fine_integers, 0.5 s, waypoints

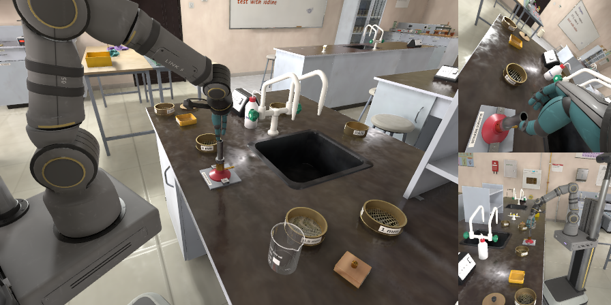R 449 -57 162, -2 0 -100, 87 48 -2, 32, tips 13 17 105, 20 61 106, 5 62 106. Camera -61 -490 503, 68 52 -52, 62 -78 2
44949,-5746,16164,-15896,-26960,187,3189,1304,1708,10478,2014,6127,10555,540,6186,10566

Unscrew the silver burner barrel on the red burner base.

44918,-5898,16107,-24957,-18946,111,3212,1318,1687,10479,2013,6134,10553,538,6193,10562
